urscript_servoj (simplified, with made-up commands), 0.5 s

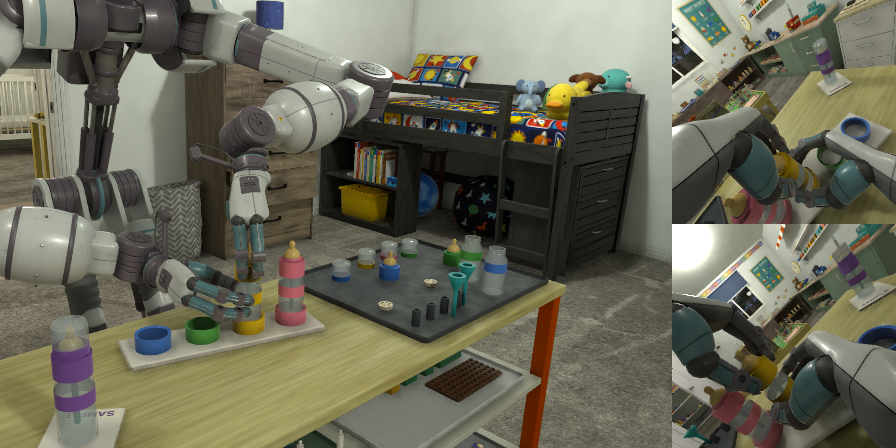R joints 41 45 -70 113 129 53 -2, 615 -62 75, 64 73 -25, 75 -66 0, 43, tips 22 27 153, 30 90 154, 6 90 154. L joints 92 33 -96 115 36 -63 63, 618 -61 137, 0 2 -100, -86 51 1, 38, tips 22 -27 153, 30 -85 154, 6 -87 154. Torso joints 500. Base. Camera 1442 -705 509, -66 70 -27, 72 69 4
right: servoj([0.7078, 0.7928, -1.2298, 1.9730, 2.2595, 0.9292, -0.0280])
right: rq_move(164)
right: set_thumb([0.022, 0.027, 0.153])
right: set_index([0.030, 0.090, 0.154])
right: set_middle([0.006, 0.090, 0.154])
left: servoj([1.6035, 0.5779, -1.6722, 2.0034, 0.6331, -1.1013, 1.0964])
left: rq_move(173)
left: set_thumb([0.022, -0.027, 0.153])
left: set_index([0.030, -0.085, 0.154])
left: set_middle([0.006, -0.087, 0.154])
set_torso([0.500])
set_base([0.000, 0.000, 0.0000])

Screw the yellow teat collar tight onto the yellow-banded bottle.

right: servoj([0.7080, 0.7925, -1.2295, 1.9718, 2.2590, 0.9281, -0.0267])
right: rq_move(195)
right: set_thumb([0.025, 0.062, 0.143])
right: set_index([0.029, 0.065, 0.148])
right: set_middle([0.006, 0.077, 0.150])
left: servoj([1.8102, 0.5943, -1.8866, 1.8586, 1.3056, -0.5988, 0.1043])
left: rq_move(204)
left: set_thumb([0.024, -0.064, 0.141])
left: set_index([0.029, -0.065, 0.148])
left: set_middle([0.007, -0.073, 0.150])
set_base([0.000, 0.000, -0.0001])
